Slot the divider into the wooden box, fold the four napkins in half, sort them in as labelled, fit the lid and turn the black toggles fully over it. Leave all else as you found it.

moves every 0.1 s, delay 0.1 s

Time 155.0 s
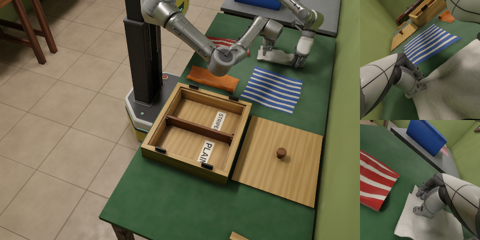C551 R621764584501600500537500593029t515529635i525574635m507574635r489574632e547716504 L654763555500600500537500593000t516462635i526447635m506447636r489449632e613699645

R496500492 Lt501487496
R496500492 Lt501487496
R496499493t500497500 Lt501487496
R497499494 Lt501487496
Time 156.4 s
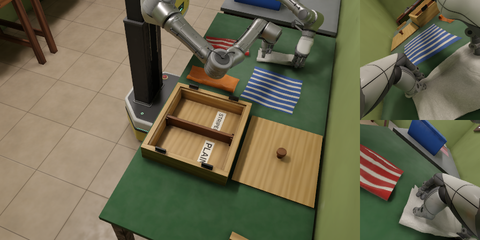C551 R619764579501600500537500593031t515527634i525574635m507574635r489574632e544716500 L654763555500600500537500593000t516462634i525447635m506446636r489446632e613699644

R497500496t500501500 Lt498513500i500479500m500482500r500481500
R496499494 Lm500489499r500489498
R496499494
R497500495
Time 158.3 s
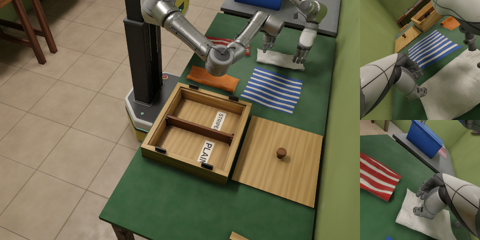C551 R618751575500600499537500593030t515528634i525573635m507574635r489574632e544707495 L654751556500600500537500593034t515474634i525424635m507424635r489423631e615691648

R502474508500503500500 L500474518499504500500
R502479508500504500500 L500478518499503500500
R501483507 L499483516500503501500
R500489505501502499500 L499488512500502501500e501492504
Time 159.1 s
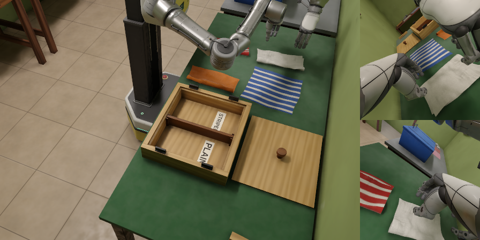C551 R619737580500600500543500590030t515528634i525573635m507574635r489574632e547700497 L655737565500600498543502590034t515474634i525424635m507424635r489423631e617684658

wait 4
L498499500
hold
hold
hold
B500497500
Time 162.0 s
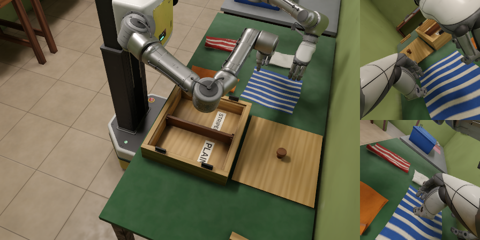C551 R598737522500600500542500591030t515528634i525573635m507574635r489575632e527700438 L634737508500600498542502591034t515474634i525424635m507424635r489423631e595684600

hold
R499501501t500497500i500503500m500502500r500502500 L499501501t500503500i500497500m500498500r500498500
R500503501t499494500i500506500m500506500r500506500 L499503500t499506500i500494500m500494500r500494500
R501507502t499491500i500509500m500509500r500509500 L499507499t499509500i500491500m500491500r500491500
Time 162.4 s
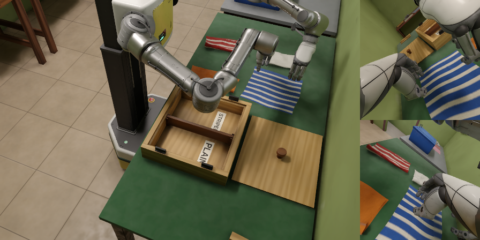C551 R598737522500600500542500591031t515527634i525574635m507574635r489575632e527700438 L634737508500600498542501591035t514475634i525424635m507424635r489423631e595685599

R502511503500501500500t498490500i500510500m500510500r500510499 L500511499t498510500i500490500m500490500r500490500
R502516504t498490500i500510500m500510500r500510499 L501515498500501500500t498511500i500490500m500490500r500490500
R503519504t498489500i500510500m500510500r500510500 L501518498t498511500i500490500m500490500r500490500
R502520503t499491500i500509500m500509500r500509500 L500521499t499507500
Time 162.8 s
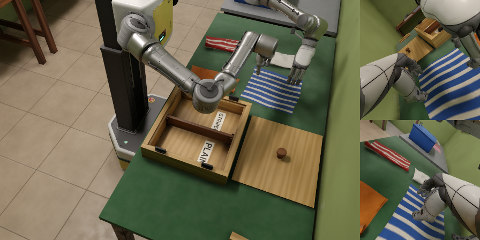C551 R599742523500600500543500590055t513516634i525586635m507586635r488587631e527703439 L634742507500600498543502590059t512487634i525411635m507412635r489411631e594688597

R502521503501501499500 L500521499
R501521502 L500520499
R500521501 L499521500500500500500
R499520501 L498521500
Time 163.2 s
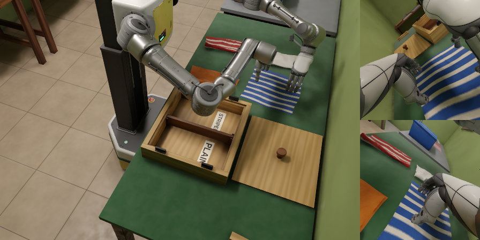C551 R600751524500600501544499590072t511507634i525595635m507595635r488596631e526709441 L635751506499600498543502590072t511493634i525405635m507405635r489404631e593693595

R499520501 L499519501e497509491
R499517501 L498517501e498506491
R499514500 L498513500e497507491
R499509500 L498508501
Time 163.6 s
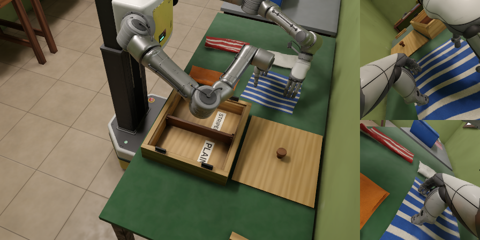C551 R600760524500600501544499590072t511507634i525595635m507595635r488596631e525714442 L635760506499600498543502590072t511493634i525405635m507405635r489404631e593697593

R499505500 L499504501
L499501501
hold
hold
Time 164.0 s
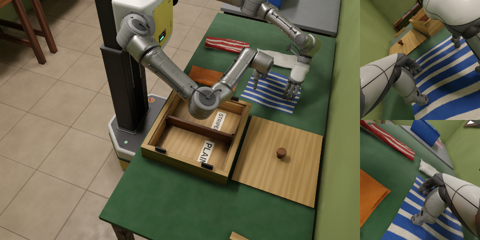C551 R600763524501600501544499590072t511507634i525595635m507595635r488596631e525716443 L635763506499600498543502590072t511493634i525405635m507405635r489404631e592699593

R498500501 L498500500
R499501501 L498501500
R499502500 L499502501
R499502500 L499501501
R499502500 L498501501
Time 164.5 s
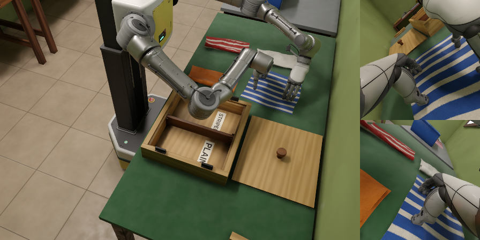C551 R600764524501600501544499590072t511507634i525595635m507595635r488596631e525716443 L635764506499600498543502590072t511493634i525405635m507405635r489404631e592699592

R499502501 L498501500
L499501501
hold
Rm500501500
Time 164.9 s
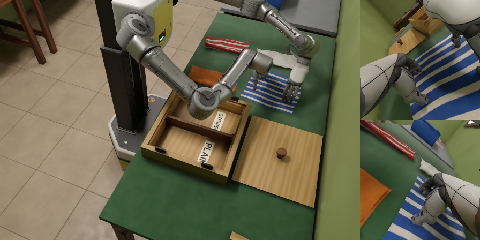C551 R600765524501600501544499590072t511506634i525595635m507595635r488596631e525716443 L635765506499600498543502590072t511493634i525405635m507405635r489404631e592700592

Lm499499500
Rt500502500i500498500m500498500r500498500 Lt500497500i500502500m499502500r500502500
Rt501504500i500495500m500495500r500495500 Lt501494500i500505500m500505500r500505500
Ri500495500r500495500 Lt501495500i500505500r500505500
Rt501504500i500495500m500495500r500495500 Lt501495500i500505500m500505500r500505500
Rt501505500i500495500m500495500r500495500 Lt501495500i500505500m500505500r500505500
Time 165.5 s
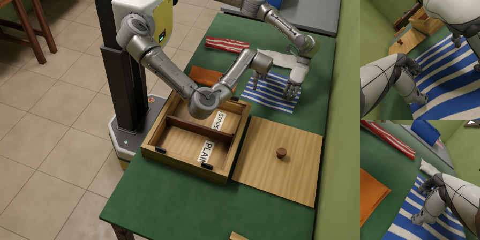C551 R600765524501600501544499590067t512508634i525590635m507592635r488591631e525716443 L635765506499600499543502590065t512490634i525410635m507408635r489409631e592700592

Ri500495500m500495500r500495500 Li500505500m500505500r500505500
Rt501505500i500495500m500495500r500495500 Lt501495500i500505500m500505500r500505500
Rt501505500i500495500m500495500r500495500 Lt501495500i500505500m500505500r500505500
Rt501505500i500495500m500495500r500495500 Li500505500m500505500r500505500
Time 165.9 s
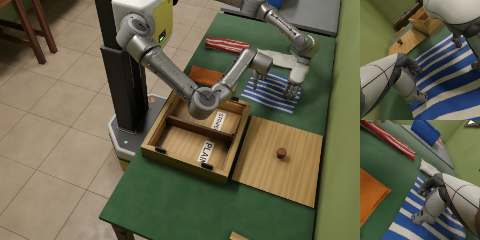C551 R600765524501600501544499590059t512511634i525584635m507588635r489585631e525716443 L635765506499600499543502590056t513487634i525416635m507413635r489415631e592700592

Rt501505500i500495500m500495500r500495500 Lt501495500i500505500m500505500r500505500
Rt501505500i500495500m500495500r500495500 Lt501495500i500505500m500505500r500505500
Rt501505500i500495500m500495500r500495500 Lt501495500i500505500m500506500r500505500
Rt501506500i500495500m500495500r500495500 Lt501495500i500505500m500506500r500505500
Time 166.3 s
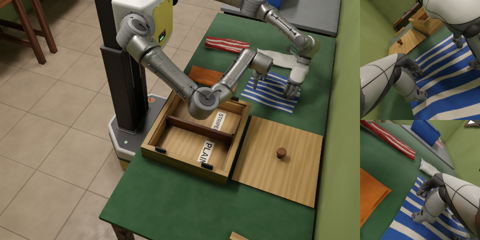C551 R600765524501600501544499590051t513514634i525579636m507582635r489578631e525716443 L635765506499600498543502590046t513482634i525423635m507418636r489422631e592700592

Rt501506500i500494500m500495500r500495500 Lt501495500i500505500m500506499r500505500
Rt501506500i499494500m500495500r500495500 Lt501496500i500505500m500506499r500505500
Rt501505500i499493499m500495500r500495500 Lt501495500i500505500m500506500r500504500
Rt501505500i500492499m500495500r500495500 L498500500i500505500m500505500r500504500
